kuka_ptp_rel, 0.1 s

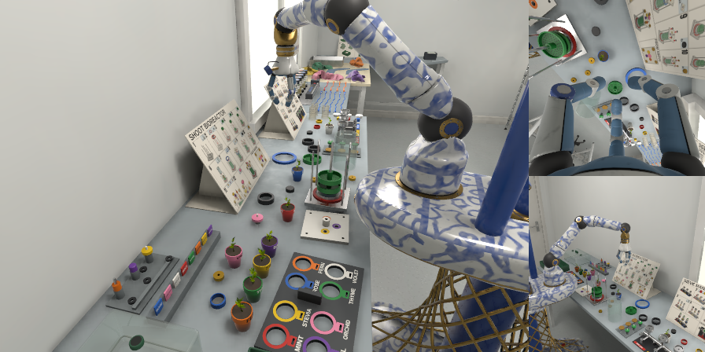R joints -16 44 -63 78 39 81 -3, 544 -183 306, 0 0 -100, 72 -69 0, 38, tips 0 -27 147, 23 13 147, -23 13 147. Torso joints 592. Base. Camera 120 820 602, 40 -78 -48, -90 -44 -2

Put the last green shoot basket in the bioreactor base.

GRIP(37.9)
SET_base({forward -6.0, left -21.4, turn_left -0.05})
